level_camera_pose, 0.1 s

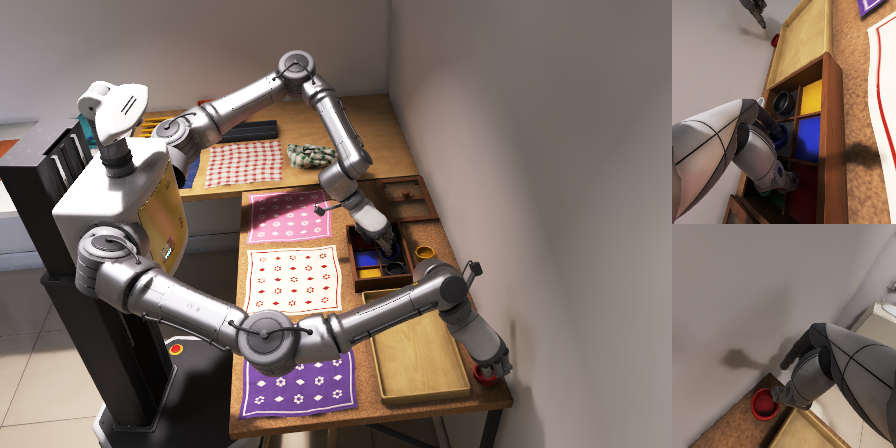R 290 934 694, 30 94 16, 46 0 -89, 17, tips 15 27 134, 17 73 135, 7 47 81, -11 43 71. L 78 997 1133, 22 96 20, -69 1 72, 39, tips 12 -13 134, 15 -89 135, 7 -47 81, -11 -44 72. Base. Camera 1805, -2 63 78, 100 4 0
R573733424530594516546500411017t500500500i500500500m500500500r500500500 L520749533522596520431501572039t500500500i500500500m500500500r500500500 B500500500

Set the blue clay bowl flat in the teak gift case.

Rr500499501 L518750532521596520431500572039i501500500
